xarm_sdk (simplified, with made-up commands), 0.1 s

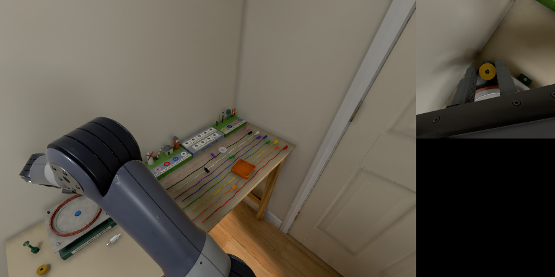R 619 138 870, 37 -28 -89, -60 -80 0, 31. Base. Camera 6 97 1428, 59 -52 -62, -66 -75 0
arm.set_servo_cartesian([619.0, 138.1, 870.3, -179.9, -27.7, -37.1])
arm.set_gripper_position(236)
base.move(0.0, 0.0, 0.0)

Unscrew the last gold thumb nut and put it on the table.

arm.set_servo_cartesian([619.2, 139.3, 868.4, -179.5, -27.7, -57.3])
arm.set_gripper_position(105)
base.move(0.0, 0.2, 0.0)
